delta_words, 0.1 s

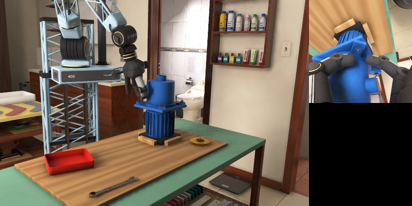R -51 238 1248, 27 96 9, -31 0 95, 21, tips 0 -23 158, 30 125 157, 0 21 160, -30 125 157. Base. Camera 1240, 0 21 98, 100 -2 0

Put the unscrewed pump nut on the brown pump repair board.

R left 7 down 3 near 6 tipnear 1 ccw 2 tipleft 4 open 2t500499500i500501500m500501500r500501500 B500500500
